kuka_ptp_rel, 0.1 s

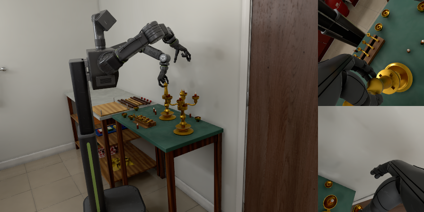R joints 127 32 -113 101 -94 68 -110, 561 -93 483, 0 0 -100, 100 0 0, 81, tips 13 -11 103, 20 89 104, 5 90 105, -8 34 56, -18 33 50. L joints 107 34 -122 90 117 -72 -131, 523 169 277, 44 -3 -90, 90 9 44, 32, tips 12 -17 104, 21 -61 105, 5 -62 106, -8 -36 47, -18 -35 43. Torso joints 860. Base. Camera -88 -1663 695, 27 92 -29, 95 -30 -6

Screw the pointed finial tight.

R: PTP_REL {A1 0.01, A2 -0.03, A3 0.00, A4 0.04, A5 -0.02, A6 0.01, A7 0.06}
L: PTP_REL {A1 0.63, A2 0.07, A3 -0.82, A4 0.37, A5 0.34, A6 2.77, A7 11.26}
L: GRIP(38.0)
